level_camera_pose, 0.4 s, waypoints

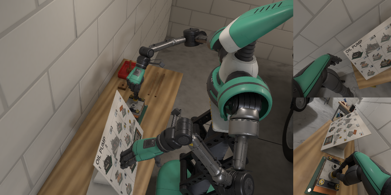R 49 990 1132, -2 100 -4, -43 -4 -90, 3, tips 18 33 125, 18 57 126, 7 45 63, -10 43 56, -22 42 50. L 68 790 554, 0 100 0, 100 0 -9, 96, tips 15 12 123, 21 -106 124, 4 -106 125, -13 -107 122, -28 -104 102. Base. Camera 1132, 7 67 74, 99 -11 0
R512748533498600496457496410003t500500500i500500500m500500500r500500500l500500500 L517698388500600500600500491096t500500500i500500500m500500500r500500500l500500500 B500500500

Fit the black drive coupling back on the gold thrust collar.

R512749533498600496456496410000t500504499i500496499l501500500 L517697388
